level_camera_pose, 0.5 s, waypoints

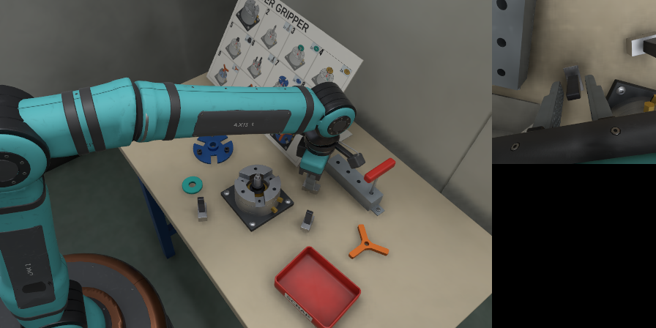R 158 797 580, 0 100 0, -42 0 -91, 30. Camera 840, 0 79 62, 100 0 0
R539699395500600500458500409030

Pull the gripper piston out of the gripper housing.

R538683395500600500459500409033
